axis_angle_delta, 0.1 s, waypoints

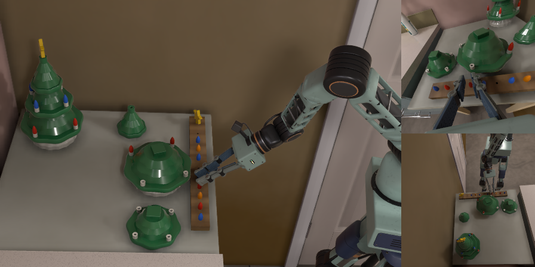R 562 23 71, 75 27 -60, 34 -94 0, 19. Camera 434 1155 1269, 9 -73 -67, -98 -18 6

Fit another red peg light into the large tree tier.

position: 0.0 0.0 -1.9; rotation: -0.02 0.94 0.34 0.1
